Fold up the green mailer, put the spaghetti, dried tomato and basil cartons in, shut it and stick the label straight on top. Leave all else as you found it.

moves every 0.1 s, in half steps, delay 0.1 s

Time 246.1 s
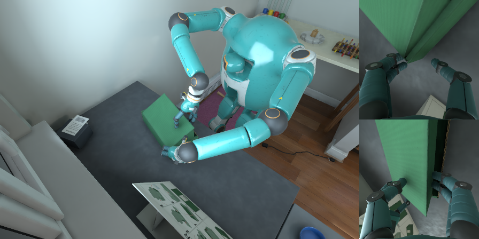C551 R504680392471594481579534551051t500465646i512533647m488533647e500598468 L492696356471587541587541474050t500534645i512466647m488467647e578626352

R507514506497500503500
Rt500505499
Rt500504499
Rt500508498i500495499m500495499
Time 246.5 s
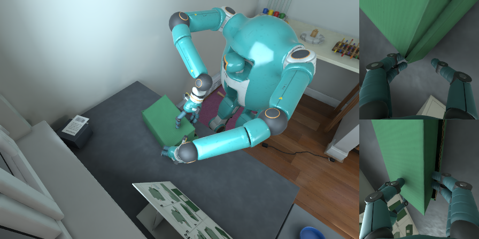C551 R506682393468592479578538550055t500461646i512533646m488533647e500597468 L492696357471587541587541474050t500534645i512467647m488467647e578626352

Rt500506500i500497500m500497500
R501502502503500497500t500502500i500499500m500499500
R504502505506500493500t500499500i500501500m500501500
R507504506507500490500t500499500i500502500m500502500
R507506506507500490500i500501500m500501500 Li500504499
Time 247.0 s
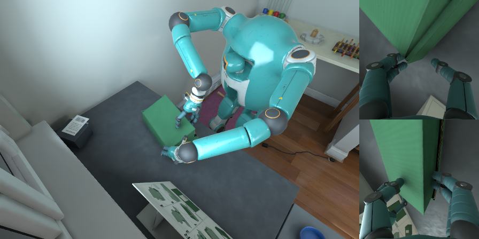C551 R507682393470593480579536550058t500459646i512534647m488534647e500598468 L492696357471587541587541474050t500534645i512467647m488467647e578626352

R507506506510500487500
R504508505512500484500i500498500m500498500
R503510503513500481500t500507499i500495499m500495499 Li500501500
R503512503514500478500
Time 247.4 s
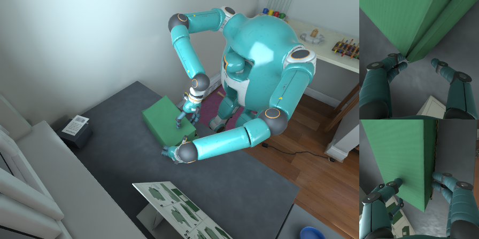C551 R508683394478596485581526552061t500456646i512534647m488534647e499600469 L492697357471587541587541474049t500534645i512469646m488467647e578626352

R503514503513500481500t500508500i500499500m500499500
R503514503511500484500t500505501i500506501m500506501 Li500499500
R503514503510500487500 Li500498500
R503514503508500488500t500505500m500505500
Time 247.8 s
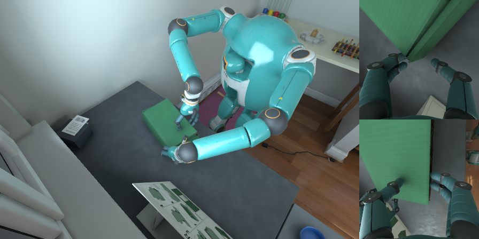C551 R508685395490599493583512554056t500459645i512532646m488532646e499604468 L492697357471587541587541474048t500534645i512469646m488467647e578626352

R503514501507500490500
R501514502t500506500
R503514501505500496500t500505500
R503514501504500494500t500505500
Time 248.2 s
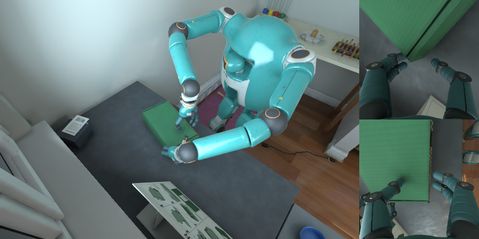C551 R508687395496600496584506554059t500461646i512537647m488537647e499608467 L492697357471587541587541474049t500534645i512468646m488467647e578626352

R503514501504500494500
R503518501506500493500
R502500499502500499500t500503500 L499500498
R503500501
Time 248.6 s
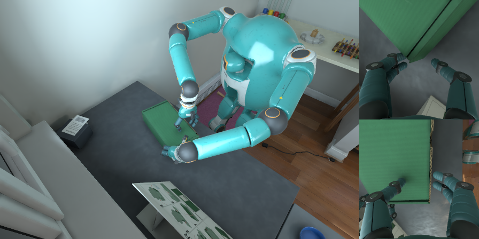C551 R508688395497600498584504554057t500463645i512537647m488537646e499609467 L492696357471587541587541474049t500534645i512468646m488467647e578626352

hold
R501500502t500499500
Rt500498500
Rt500498500
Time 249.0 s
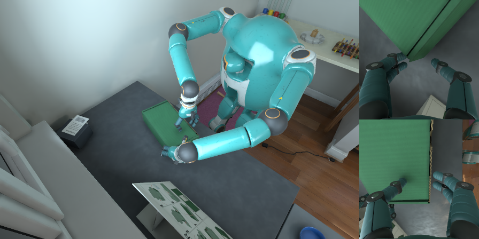C551 R508688395497600497584504554055t500465645i512537647m488537646e499609467 L492696356471587541587541474049t500534645i512468646m488467647e578626352

R500498500501500497500t500498500
R500492500t500498500
R500476500
R500450500
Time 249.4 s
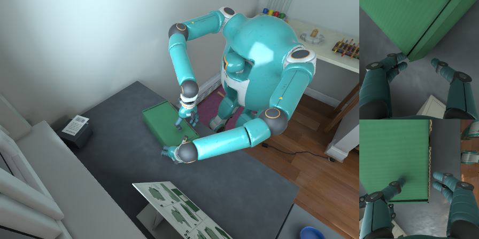C551 R508687395498600498584503554057t500463645i512537647m488537646e499609467 L492696356471587541587541474049t500534645i512468646m488467647e578626352

R500444500
R500466500
R500492500502500499500
hold
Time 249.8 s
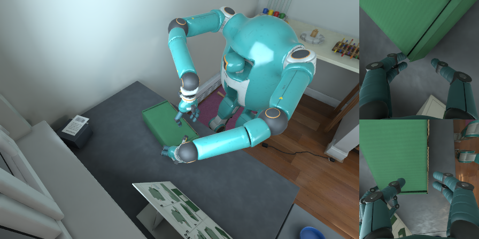C551 R509678395498600498584503554058t500462645i512537647m488537646e499604468 L492696357471587541587542474049t500534645i512468646m488467647e578626352

hold
hold
R475494527492500512500t500502500i500497500m500498500e480474533 L496480495498504501500t500498500i500502500m500503500
R449490553485498524500t500511500i500489500m500489500e461456565 L491460491496506502500t500495500i500505500m500505500
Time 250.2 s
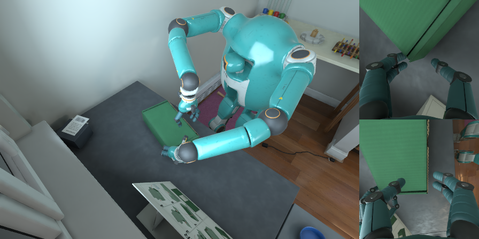C551 R509678395498600499584502554058t500462645i512537647m488537646e499604468 L492696357471587541587541474049t500534645i512468646m488467647e578626352

R435486566483498530500t500512500i500488500m500488500e459452580 L489448490495508502500m500505500
R438490567483500530500t500511500i500489500m500489500 L492454492495510502500t500495500i500505500m500505500
R439488564483500530500t500506499i500495499m500495499 L497458499495512502500t500495500i500505500m500505500
R439488564483498530500t500503500i500497500m500497500 L504460505492512501500t500495500m500505500
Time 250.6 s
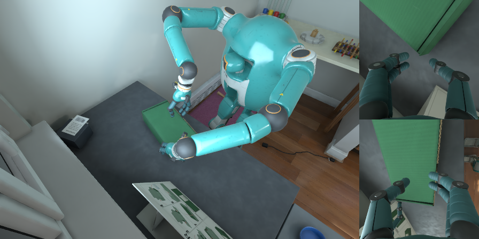C551 R496675407478597486581526553036t500473646i512526647m488526647e491595483 L490687355472587540585542467040t500529645i512472646m488472647e577621352

R437488565483498531500t500506499i500495499m500496499 L509462509490514502500t500495500i500504500m500505500
R437488565483500531500t500511497i500491498m500491498 L509466511493516503500t500495500i500504500m500505500
R438488563483500530500t500499500i500501500m500499500 L515480519493516503500t500495500i500504500m500505500
R438490563483500530500t500496501i500503501m500502501 L521494528493516503500t500495500i500504500m500505500
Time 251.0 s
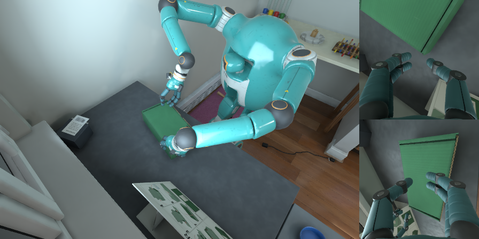C551 R482672421457586474572550548024t500480644i512520646m488521646e486590500 L492679356474589537580541456029t500523645i512477646m488478647e579616351

R436490563483498531500 L524498529491516504500t500495500i500504500m500505500e525480487
R436490563483498531500 L524500529491514504500t500495500i500504500m500505500e523480488
R436490563483500530500 L524502529493514503500t500495500i500504500m500505500e520484491
R436492563483500530500 L523508527493516503500t500495500i500504500m500505500e516492493
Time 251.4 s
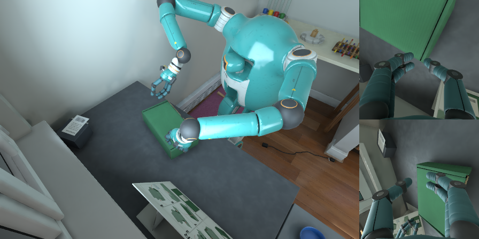C551 R468670435439570464557571541029t500477645i512523647m488523646e483592517 L497677362475591534573540445017t500517645i512482646m488483647e584612348

R436488563482498532500 L519504524491516504500t500495500i500504500m500505500
R436490563482498532500 L519506524490516502500i500504500
R436490563481500530500 L513498514493516503500i500504500
R435490562483500530500 L503486503493514503500i500501500
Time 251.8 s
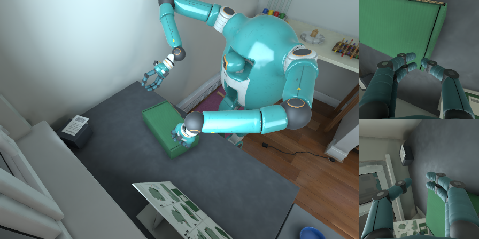C551 R454667449426550455539587531030t500476645i512523647m488523647e484597535 L501679368477593530565538434007t500512645i512486646m488489647e587610346

R438492558483498530500e514524562 L499482498493514503500t500496498i500502499m500504498
R447492552485498526500e513518544 L497482499493514503500t500500501i500502500m500501500
R468494532490500517500 Lt500501500
L499494498498504501500t500502501
